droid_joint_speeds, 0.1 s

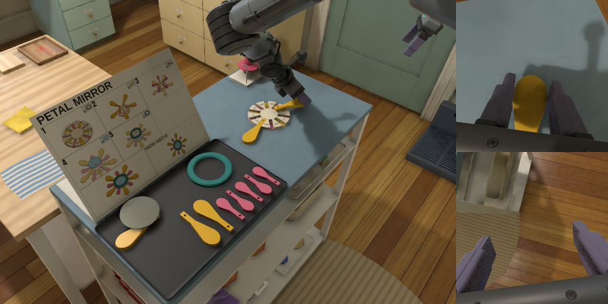R joints 5 60 -26 101 -58 -19 -130, 403 -342 136, 22 29 -93, 74 -67 -3, 94. L joints 43 37 -89 78 -35 8 -156, 397 85 45, -4 -65 -76, -100 6 0, 41. Torso joints 662. Base. Camera -431 747 813, 64 -30 -71, -42 -91 0

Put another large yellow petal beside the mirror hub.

[0.00, 0.00, 0.00, 0.00, 0.00, 0.00, 0.00, 0.00, -0.03, -0.11, -0.02, -0.14, 0.04, 0.01, -0.03, 0.67, 0.000, 0.000, 0.000, 0.00]
